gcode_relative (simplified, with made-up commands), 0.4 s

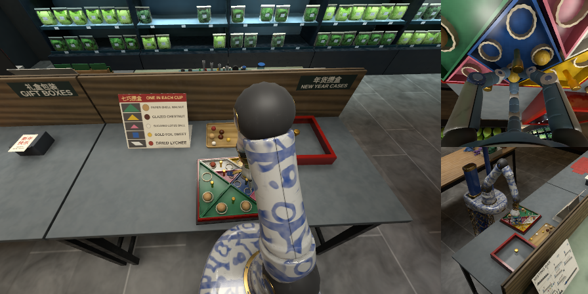R 424 -27 42, 4 -26 -97, 92 -37 13, 17, tips 0 -17 146, 13 8 146, -15 8 146. Base. Camera 18 147 750, 65 -3 -76, -5 -100 0

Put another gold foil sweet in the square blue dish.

G91 G1 X0.0 Y0.0 Z0.0 A0.0 B0.0 C0.0 S20.2
M100 (thumb) 0.0 -10.4 3.7
M100 (index) 10.8 6.6 4.9
M100 (middle) -12.6 6.7 5.5
